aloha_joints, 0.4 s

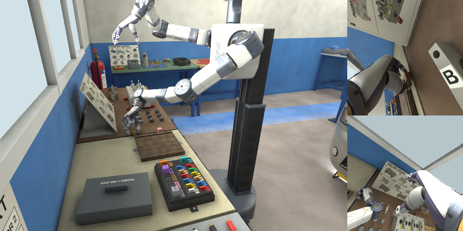R joints 100 24 -69 92 -115 99 -118, 595 -62 1262, 0 0 -100, 100 0 0, 96, tips 15 -12 123, 21 106 124, 4 106 125, -13 107 122, -28 104 102. L joints 49 -8 -69 43 -8 -99 53, 599 88 819, -22 68 -70, -95 -32 0, 17, tips 15 -24 124, 15 -70 125, 6 -43 74, -10 -40 66, -21 -39 59. Torso joints 764. Base. Camera 579 1132 1352, -17 -90 -39, -98 19 0
[0.861, -0.146, -1.203, 0.754, -0.139, -1.735, 0.932, 0.18, 0.015, -0.024, 0.124, 0.015, -0.070, 0.125, 0.006, -0.043, 0.074, -0.010, -0.040, 0.066, -0.021, -0.039, 0.059, 1.737, 0.427, -1.210, 1.614, -2.003, 1.723, -2.068, 1.00, 0.015, -0.012, 0.123, 0.021, 0.106, 0.124, 0.004, 0.106, 0.125, -0.013, 0.107, 0.122, -0.028, 0.104, 0.102, 0.764, 0.000, 0.000, 0.000]

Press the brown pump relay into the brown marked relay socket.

[0.859, -0.141, -1.202, 0.763, -0.138, -1.735, 0.933, 0.08, 0.015, -0.030, 0.124, 0.015, -0.061, 0.126, 0.006, -0.043, 0.073, -0.010, -0.041, 0.066, -0.021, -0.040, 0.059, 1.737, 0.426, -1.211, 1.615, -2.003, 1.723, -2.067, 1.00, 0.015, -0.012, 0.123, 0.021, 0.106, 0.124, 0.004, 0.106, 0.125, -0.013, 0.107, 0.122, -0.028, 0.104, 0.102, 0.764, 0.000, 0.000, 0.000]
